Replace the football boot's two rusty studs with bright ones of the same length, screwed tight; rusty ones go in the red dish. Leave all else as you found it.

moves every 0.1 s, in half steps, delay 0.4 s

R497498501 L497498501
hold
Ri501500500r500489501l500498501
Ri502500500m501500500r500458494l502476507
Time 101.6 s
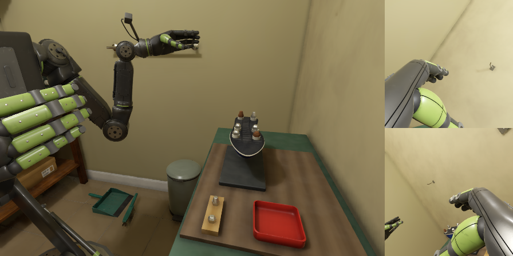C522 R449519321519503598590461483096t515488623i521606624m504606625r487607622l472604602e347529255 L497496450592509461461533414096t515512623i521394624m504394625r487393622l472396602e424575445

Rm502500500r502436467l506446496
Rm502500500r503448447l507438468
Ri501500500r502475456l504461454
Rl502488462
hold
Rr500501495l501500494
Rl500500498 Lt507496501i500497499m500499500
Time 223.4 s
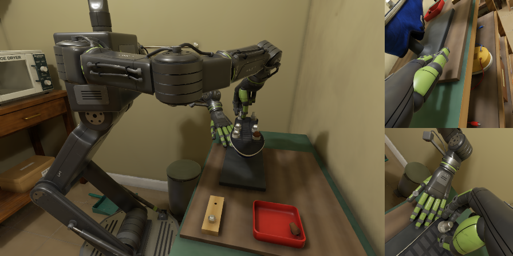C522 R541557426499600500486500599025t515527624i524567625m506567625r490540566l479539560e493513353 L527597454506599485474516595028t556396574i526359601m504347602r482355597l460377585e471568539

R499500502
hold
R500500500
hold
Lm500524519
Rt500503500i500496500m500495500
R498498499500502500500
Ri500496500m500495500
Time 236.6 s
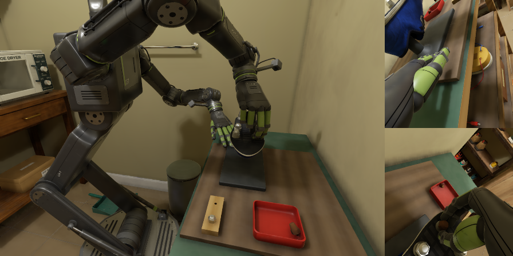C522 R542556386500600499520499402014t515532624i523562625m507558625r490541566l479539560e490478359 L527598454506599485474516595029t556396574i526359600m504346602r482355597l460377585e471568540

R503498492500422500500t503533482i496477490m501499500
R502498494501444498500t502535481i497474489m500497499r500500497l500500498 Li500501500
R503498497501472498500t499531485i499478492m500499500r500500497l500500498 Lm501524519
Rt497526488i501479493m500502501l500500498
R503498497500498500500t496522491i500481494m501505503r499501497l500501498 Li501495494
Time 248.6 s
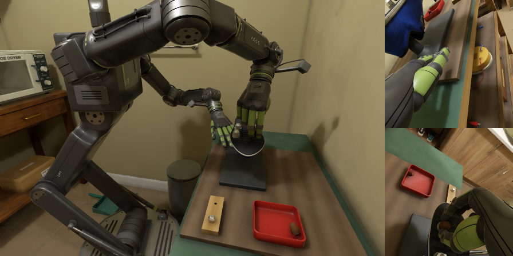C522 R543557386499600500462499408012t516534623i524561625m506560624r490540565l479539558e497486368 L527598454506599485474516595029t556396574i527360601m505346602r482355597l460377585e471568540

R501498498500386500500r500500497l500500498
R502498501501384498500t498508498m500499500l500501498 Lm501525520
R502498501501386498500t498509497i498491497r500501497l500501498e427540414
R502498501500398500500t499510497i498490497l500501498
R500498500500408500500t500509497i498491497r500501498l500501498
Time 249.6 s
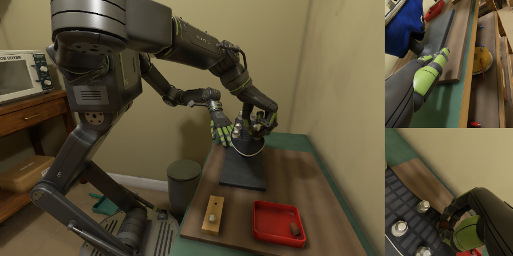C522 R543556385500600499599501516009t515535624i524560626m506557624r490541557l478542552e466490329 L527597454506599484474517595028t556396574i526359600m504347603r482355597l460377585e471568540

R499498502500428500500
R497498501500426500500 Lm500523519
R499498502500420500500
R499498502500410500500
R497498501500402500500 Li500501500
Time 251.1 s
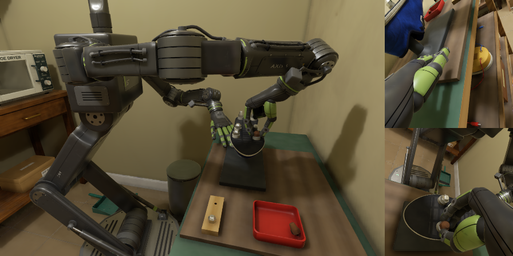C522 R543556386500600500411500546009t515534624i524559625m506556624r490542556l478542551e497504360 L527598454506599484474517595028t556396574i527360601m504346602r482355597l460377585e471568540

Rt503514496i498489496
hold
R499498497500500500500t503514495
Rt502509498i499494498
R499500497500504500500t500501500i500499500
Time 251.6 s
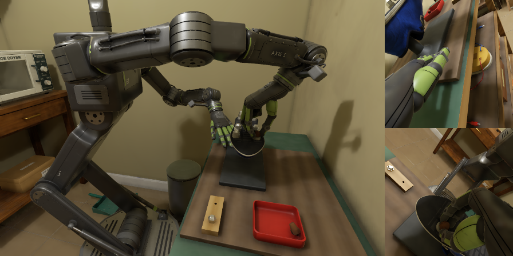C522 R543556386499600500400499504009t514534624i524559625m506557624r490542556l478542551e500497368 L527598454506599485474516595029t556396574i526359601m504346601r482355597l460377585e471568540

R499498497500512500500t500498500i500502500m500502500
R499496497500532500500t500496500i500504500m500504500
R499494497500558500500t501494500i500507500m500508500r500499501l500499501e487500472
R499490497501586498500t501494500m500509501r501497503l500500503
R499488497501604498500t501497500m500506501r500498506l501498505e464488425
R499492497500612500500i499501500l500499503e448492410
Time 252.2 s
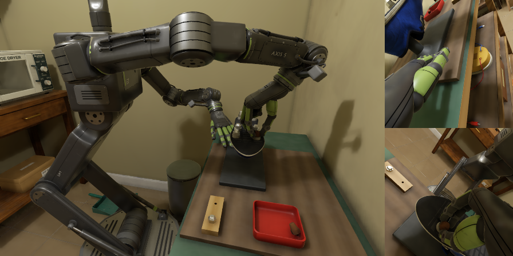C522 R543556386499600500400499508011t514533624i524560626m506557624r490542556l478542551e500498368 L527598454506599485474516595029t556396574i526359601m504346601r482355597l460377585e471568540

R498496499502614501500r500500503l501498504e434502401
R498496499503614499500m501500500r500500502 Lm501524520
R498496499501614498500r500500502l501499503e417486414
R499496502501612498500r500500502
R499496504503604499500r500500502l500500502e426472447
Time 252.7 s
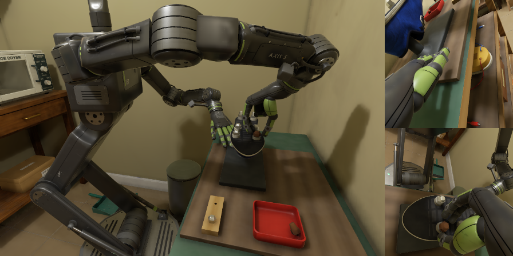C522 R543555385499600499445501584025t515527624i524567626m506567625r490540562l478540556e488496347 L527598454506599485474516595029t556396574i526359601m504346602r482355597l460377585e471568540

R499498502503590497500r500500502
R499498502501580498500e459456485
R499498504500574500500
R499496504501564498500
R499498504501556498500e493436525
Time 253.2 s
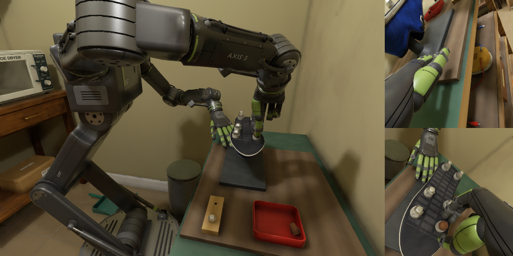C522 R543554385499600499543501590025t515527624i523567626m507567625r490540565l479539559e469490330 L527597454506599485474516595029t556396574i526359601m504347602r482355597l460377585e471568540

R499500502500552500500e502444530
R499500502501554503500e504470518
R499500502501560503500e509502503
R499498502500566500500e516522497
R502498501499568497500e522534498
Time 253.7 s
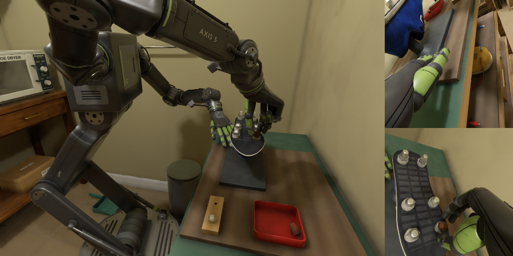C522 R543554385500600499587500549025t515527624i523567626m507567625r490540566l478539560e465475335 L527598454506599485474516595029t556396574i526359601m504346602r482355597l460377585e471568540

R502498501500580500500e540544508
R502500501500600500500e559534530
R501500503500610500500
R500500504500612500500
R501498503500614500500e569492585
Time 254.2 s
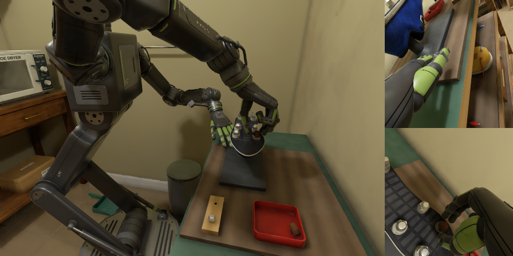C522 R543554385500600499600500491025t515527624i523567626m507567625r490540566l478539560e471481335 L527598454506599485474516595029t556396574i526359600m504346602r482355597l460377585e471568540

R499500502499614502500 Lm501525520
R499500502499614502500e551502581
R499500502500614500500
R500500500500612500500e537522561
R500508500499612502500e529522555
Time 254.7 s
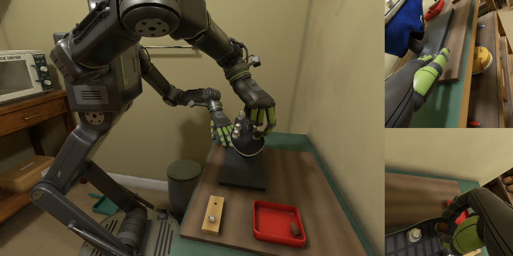C522 R543554386500600500543499410025t515527624i523567626m507567625r490540566l478539560e489482354 L527598454506599485474516595029t556396574i526359600m505346602r482355597l460377585e471568540

R500510500500594500500e523520542
R500506500500566500500e513520522 Li500501500
R499502497500538500500 Lm500524520
Li500497496
hold
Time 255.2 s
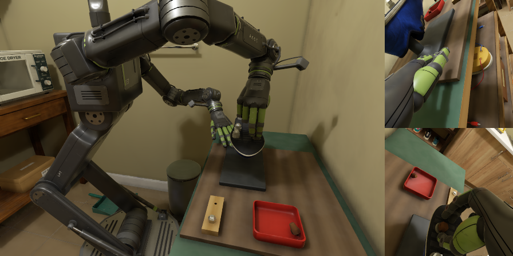C522 R543556386499600499442499419025t515527624i523567626m507567625r490540566l478539560e498487370 L527597454506599485474516595029t556396574i526359600m505347602r482355597l460377585e471568540

hold
Ri500498500m500499500
Rt500504500i500494500m500495500
R500498500
R500498500501498498500t500504500i500494499m500495500
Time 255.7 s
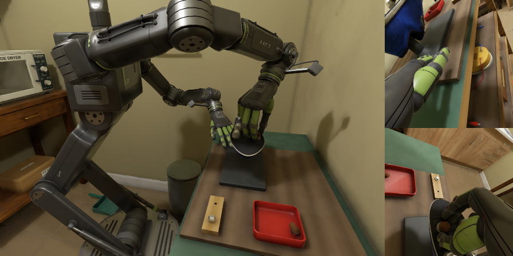C522 R543556386499600499424499435025t515527624i523567626m507567625r490540566l478539560e499489371 L527598454506599485474516595029t556396574i526360601m504346601r482355597l460377585e471568540

R500500500501496498500t500504500m500496500
R498500499500486500500i500497500 Lm500525520
R498498499500474500500t500504500i500501500
R500498500500452500500t500505498i500498499m499498499l500500499
R498498499500430500500t501511497i499494498m499496498r500500497l501500497e485472484 Lm500525520
R499498497500408500500i499493498
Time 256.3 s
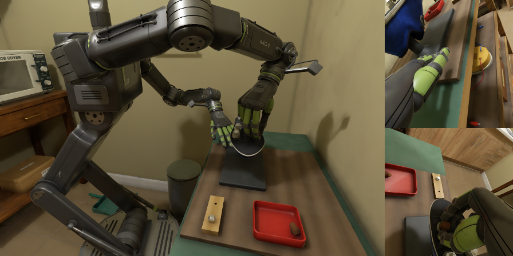C522 R543556386500600499426499433014t515532624i524560625m507560625r490540566l478539560e499489370 L527598454506599485474516595029t556396574i526360601m504346601r482355597l460377585e471568540

R499498497500392500500i499492498m500495498r500500497
R501498498500386500500t500510497r500500497l501501497e461466445
R501498496500384500500t499512496i498490497e454484428
R503498497501384498500t499513495i498489496r500500497 Lm501525520
R503498499501384498500t499514495r500501497l500500498
